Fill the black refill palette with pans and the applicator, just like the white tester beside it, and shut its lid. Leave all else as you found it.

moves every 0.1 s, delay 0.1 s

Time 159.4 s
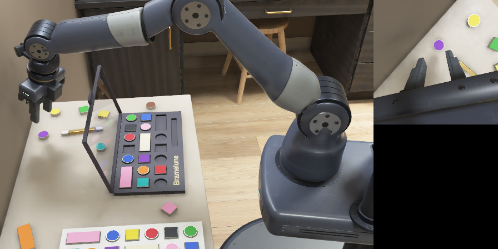C540 R407678468473595512539500592037e504598454

R499519505501496502500
R500508502
R501502501
hold
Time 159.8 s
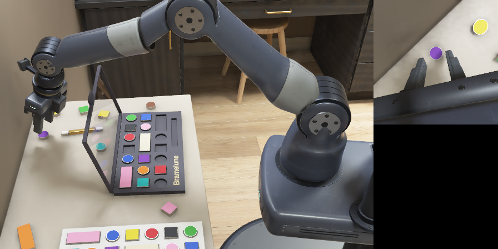C540 R405688470469594512534499594037e502601456

hold
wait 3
R501498499
hold
hold
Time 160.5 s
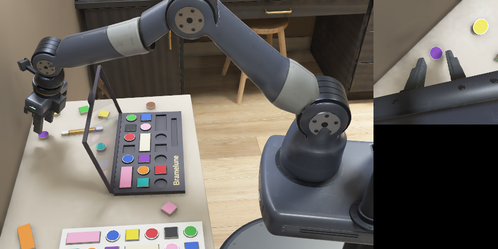C540 R405687470469594512534499594037e502601455

hold
R499507502
R496515503
R495517503
R496513502
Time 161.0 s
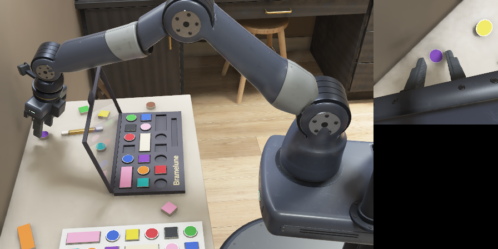C540 R404692470469594512534499594037e500603456

R498509502
R499505501
R500502501
hold
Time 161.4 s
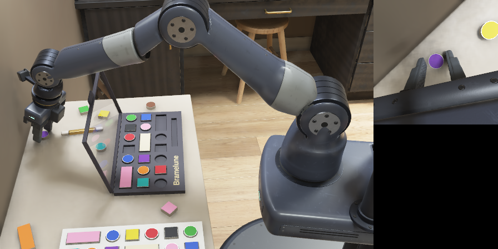C540 R403696471470595512534499594037e498606456

R501499500500500500485
hold
hold
hold
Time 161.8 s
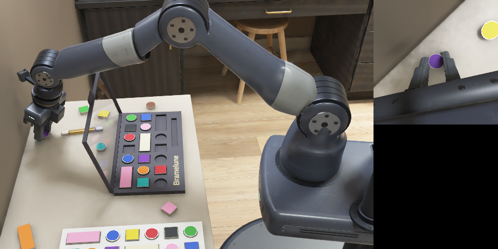C540 R403696471470595512534499594026e498606456

R501498500
R503493500500500501495
R505486499
R505479498499500499500
R506473496498500497500
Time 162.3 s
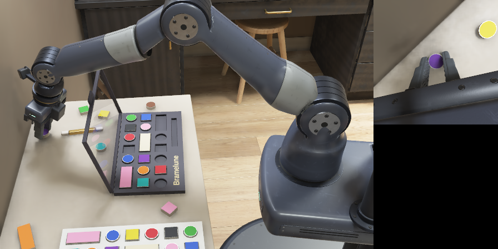C540 R404693471469594512534500594026e499604456

R511463494498501496500
R516455492499501496500
R522452491499500496500
R526454490499499496500
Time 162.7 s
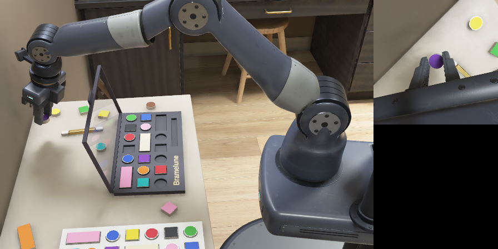C540 R408677468474596510535500594026e505597455

R529457489499498497500
R532459489499498498500
R536462488499497499500
R539465486500496500500
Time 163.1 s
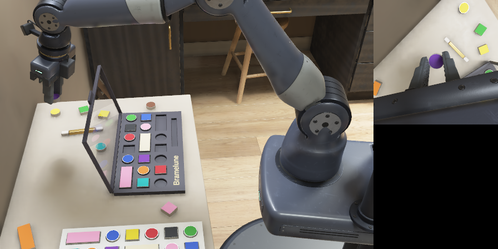C540 R420658463477597508533500594026e517585453

R542471484500496500500
R544478482500495500500
R544491480500494501500
R545504477500493501500
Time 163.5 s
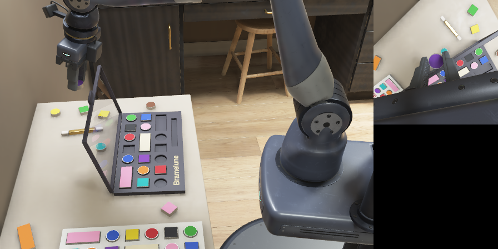C540 R438646456476597507526500596026e535574450

R540518476500493501500
R535528477500493501500
R532535478500493501500
R530538479500493502500
